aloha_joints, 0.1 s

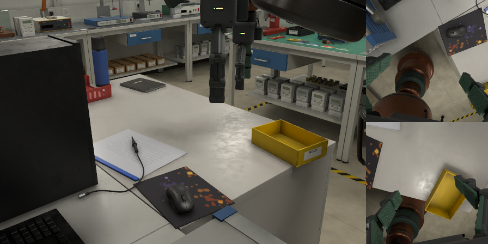R joints 16 107 -5 125 107 -85 49, 429 -478 1010, -1 0 -100, -22 -97 0, 113. L joints 109 38 -73 82 -72 97 -111, 510 -29 1124, 0 0 -100, 0 -100 0, 138. Torso joints 363. Camera 510 641 1337, 9 -92 -39, -100 -9 -2
[1.903, 0.665, -1.277, 1.437, -1.253, 1.698, -1.935, 1.00, 0.279, 1.861, -0.095, 2.178, 1.868, -1.492, 0.862, 0.82, 0.363]

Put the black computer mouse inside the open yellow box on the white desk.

[1.902, 0.668, -1.277, 1.440, -1.253, 1.698, -1.935, 1.00, 0.442, 1.660, -0.171, 2.181, 1.752, -1.649, 1.022, 0.82, 0.363]
